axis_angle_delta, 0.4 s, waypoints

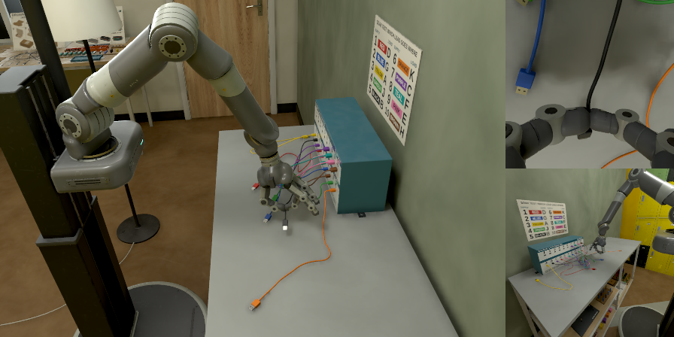R 611 -20 63, 24 -13 -96, 95 -18 26, 0, tips 0 -11 158, 30 95 176, 0 7 161, -30 95 176. Base. Camera 510 -1015 893, 0 83 -55, 100 -4 -5

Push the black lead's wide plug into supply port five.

position: 0.7 0.3 -4.6; rotation: 0.47 0.86 -0.19 8.6; gripper: 0.0; thumb: 0.0 1.5 -1.1; index: 0.0 -0.1 0.0; middle: 0.0 -2.4 -1.8; ring: 0.0 0.0 0.0
base: 0.0 0.0 0.0
